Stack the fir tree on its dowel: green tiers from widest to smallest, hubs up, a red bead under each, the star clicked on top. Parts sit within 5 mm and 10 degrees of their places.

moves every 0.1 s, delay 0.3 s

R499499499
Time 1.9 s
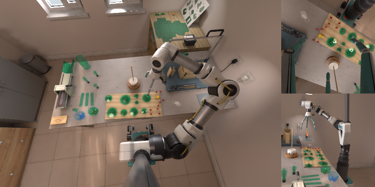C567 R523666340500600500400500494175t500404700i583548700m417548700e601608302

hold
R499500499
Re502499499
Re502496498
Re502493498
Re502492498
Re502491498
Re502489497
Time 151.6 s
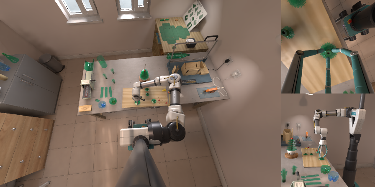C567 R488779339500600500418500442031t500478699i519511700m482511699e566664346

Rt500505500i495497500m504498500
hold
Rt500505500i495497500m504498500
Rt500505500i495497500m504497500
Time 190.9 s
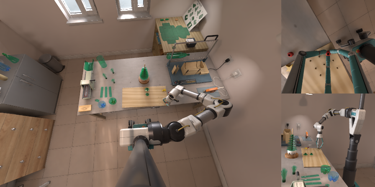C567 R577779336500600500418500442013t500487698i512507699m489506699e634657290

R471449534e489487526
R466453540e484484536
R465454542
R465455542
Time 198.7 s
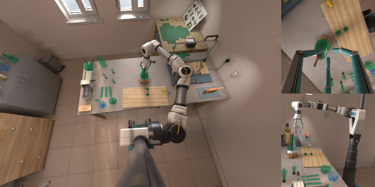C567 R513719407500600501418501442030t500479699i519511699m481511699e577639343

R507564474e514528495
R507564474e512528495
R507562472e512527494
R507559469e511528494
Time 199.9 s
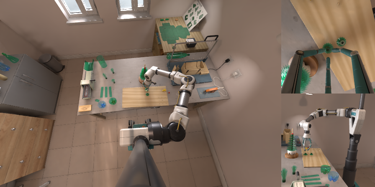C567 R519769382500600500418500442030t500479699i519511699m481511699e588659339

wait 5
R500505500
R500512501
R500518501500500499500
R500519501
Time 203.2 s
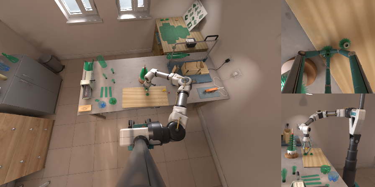C567 R519779383500600500418500442017t500486698i512507699m485508699e585665339

R499467500
R498452502
R498441505
R497435510
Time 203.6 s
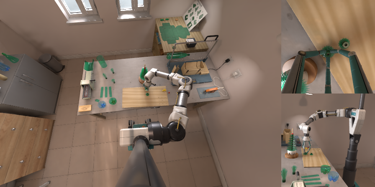C567 R519774383500600500418500442017t500486698i512507699m485508699e586663339

R496434512e503469500
R495433515e499468501
R495433515
R495433515
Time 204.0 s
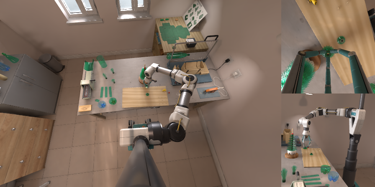C567 R519754386500600500418500442017t500486698i512507699m485508699e589653339

R495433515i490497497m512494496
R494433515
R495433515
R495433515
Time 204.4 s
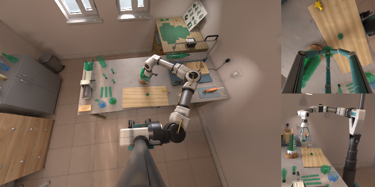C567 R518732392500600500418500442017t500486698i512507699m485508699e588642339

R495434517
R493436522
R491445531
R488458543
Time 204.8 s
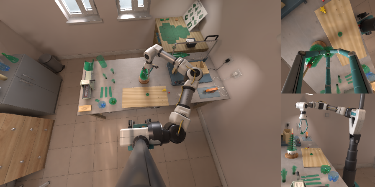C567 R517712397500600500418500442017t500486698i512507699m485508699e585636339

R486476550i490498497m513493495
R486491551
R489505540t500507498i489497496m514492494
R494516525i487496496m515492494
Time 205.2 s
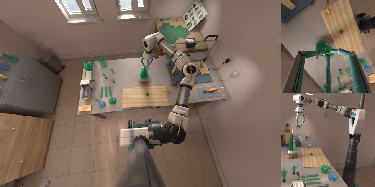C567 R513694411500600499418500442017t500486698i512507699m485508699e571628343

R498518511
R499512504t500504499i492498498m510495496
R500505500
R499501499501500500500m512494496
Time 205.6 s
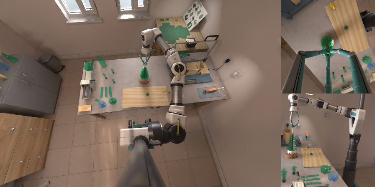C567 R511698421500600499418500442017t500486698i512507699m485508699e559632346

hold
hold
hold
R499500498
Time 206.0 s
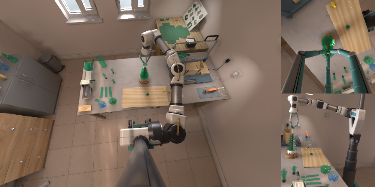C567 R511700422500600500418500442017t500486698i512508699m485508699e559633346

R499502497
R499504497
R499505498
R499505498
R499505499
R499505498
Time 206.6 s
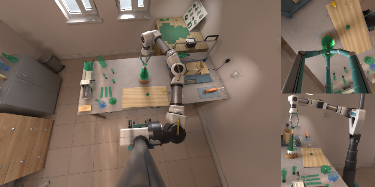C567 R511701422500600500418500442017t500486698i512508699m485508699e560633346

R499504498
R499503498
Ri493498497m513494495
hold
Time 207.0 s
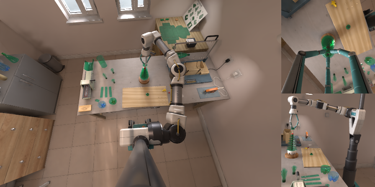C567 R511703422500600500418500442017t500486698i512508699m485508699e560634346

hold
hold
hold
hold
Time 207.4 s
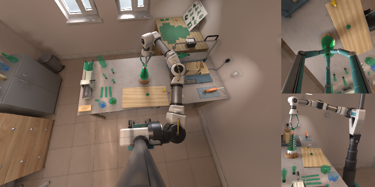C567 R511704422500600500418500442017t500486698i512507699m486508698e560635346

R499498497
hold
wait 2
R499510498
R499521498
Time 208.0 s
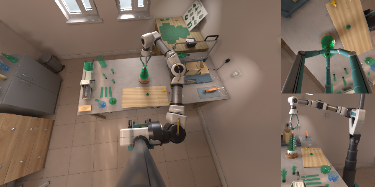C567 R511704421500600500418500442017t500486698i512507699m486508698e560634346

R499530498
R499530498t499506498i491498498m514493495
R499521498t499507498i489497497m516492494
Rt500506498i491497498m513494496
Rt500502500i497499499m504498499
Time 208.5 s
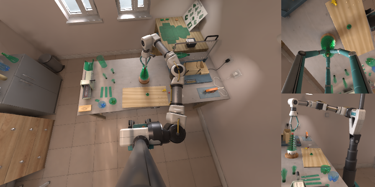C567 R511711421500600500418500442017t500486698i512507699m486508698e561638347

R499498498t500499500i501500500m500501500
Rt500498500i502501500m499501500
Rt500498500i502502500m499501500
Rt500498500i502502500m498501500
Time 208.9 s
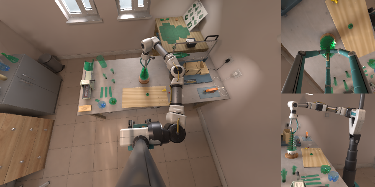C567 R511715421500600500418500442018t500485699i512507699m485508699e561640347

Rt500498500i502502500
Rt500498500i503502500m499501500
Rt500498500i503501500
R499493497t500498500i503501500
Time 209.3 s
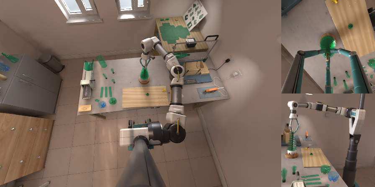C567 R511715421500600500418500442023t500483699i515509699m483509699e561640347

R498484495t500498500m499501500
R500480484t500498501e513486496
R504483467
R514495455500501500500
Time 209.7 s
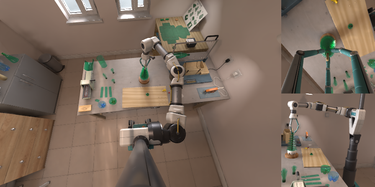C567 R511714421500600500418500442028t500480699i518510699m482510699e562639347

R528511453500502500500
R540525460499504500500
R546534468499505500500
R549538473499505500500
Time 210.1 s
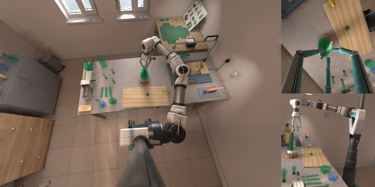C567 R514710411500600501418501443031t500478700i519511699m481511699e576635343

R550539475499505500500
R550539475499505500500
R550539475499506500500
R550539476500505500500
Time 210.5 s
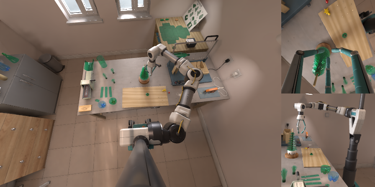C567 R529722401500600501415501447031t500478700i519511699m481511699e593640336

R550539476500505500500e538514472
R551539476500505500500
R550539476500505500500
R550539476500505500500
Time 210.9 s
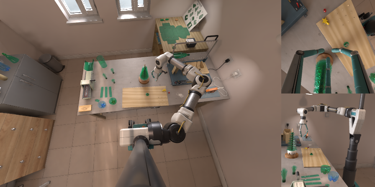C567 R546735393500600500412500452031t500478700i519511699m481511699e607645327

R550539476500505500500
R551539476500506500500
R551539475500506499500
R549539476500506499500
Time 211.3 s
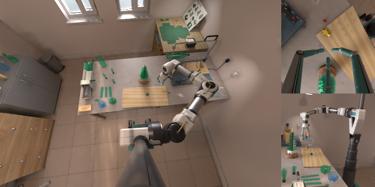C567 R563749385500600500409500458031t500478700i519511699m481511699e617650317

R546540476
R540537478500502500500
R531531481500501500500
R520521487
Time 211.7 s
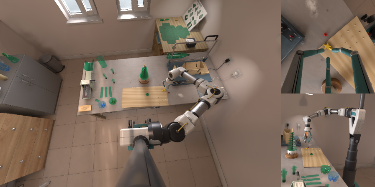C567 R580763377500600500407500464031t500478700i519511699m481511699e625655307

R510511493
R503503497
hold
hold
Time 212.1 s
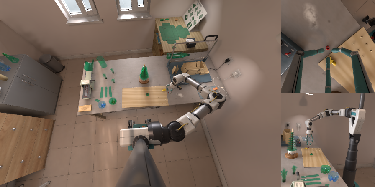C567 R590773372500600500406500465031t500478700i519511699m481511699e627658302

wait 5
R499498500
hold
hold
hold
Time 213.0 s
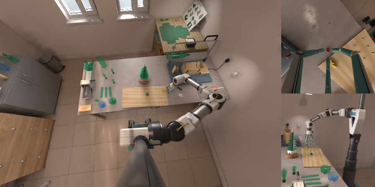C567 R590774372500600500406500465031t500478700i519511699m481511699e627658302

R499505499
R498512500e496503506
R498517500
R499518500
R499517499
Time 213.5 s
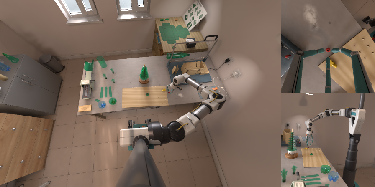C567 R590774372500600500406500465031t500478700i519511699m481511699e627659303

R499515498
R499510499
hold
hold
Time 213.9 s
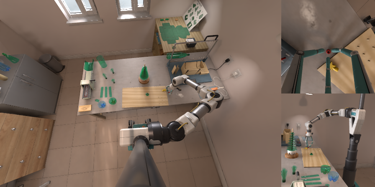C567 R590781372500600500406500465031t500478700i519511699m481511699e625660305

Rt500503500i498499501m501499501
Rt500505500i496498501m503498501
Rt500505500i496498500m504498500
Rt500505500i495497500m505497500
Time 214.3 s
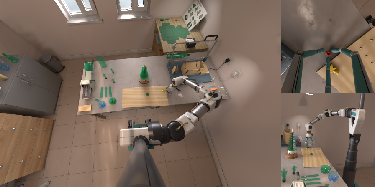C567 R590783372500600500406500465030t500479700i518510699m481511699e625661306

Rt500505500i495497500m505497500
Rt500505500i495497500m504497500
Rt500505500i495497500m505497500
Rt500504499i495497498m505497498
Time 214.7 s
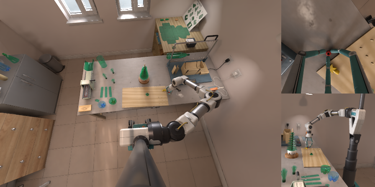C567 R590783372500600500406500465017t500486700i513507700m486508700e625661306

Rt500507497i489494495m510495496
Rt500511495i484491492m515492493
hold
hold
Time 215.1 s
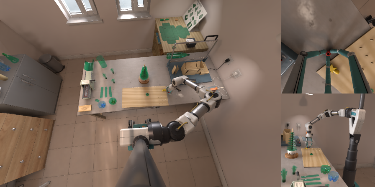C567 R590783372500600500406500465014t500487700i512507700m488507700e625661306

Ri485491494
Rm514493495
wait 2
R499488499
R498476499
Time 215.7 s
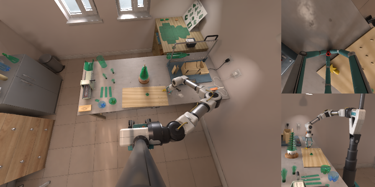C567 R590783372500600500406500465013t500488699i512507699m489506699e625661306

R493460503
R486450506
R476446513500498500500
R468448518500496500500t500509497m514494494
